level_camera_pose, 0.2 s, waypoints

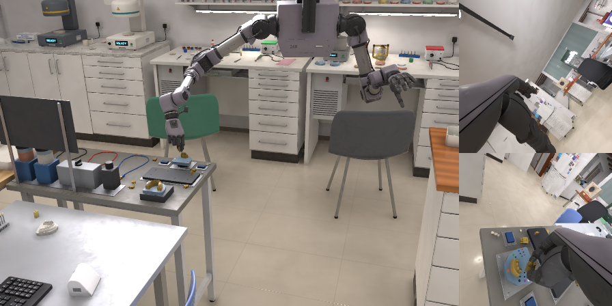R -260 872 2048, -4 100 6, 35 7 -93, 4, tips 15 32 125, 21 59 126, 5 44 64, -12 42 58, -28 39 53. L 670 582 1823, 14 57 -81, 29 76 59, 96, tips 15 12 123, 26 -105 124, 5 -106 125, -16 -106 122, -40 -102 103. Base. Camera 958, -1 40 91, 100 3 0
R435718762496600506535507407004t500500500i500500500m500500500r500500500l500500500 L668645706514557419529576559096t500500500i500500500m500500500r500500500l500500500 B500500500

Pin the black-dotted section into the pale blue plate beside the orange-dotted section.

R433721763508599507541503409000t502509498i499490497l500499501
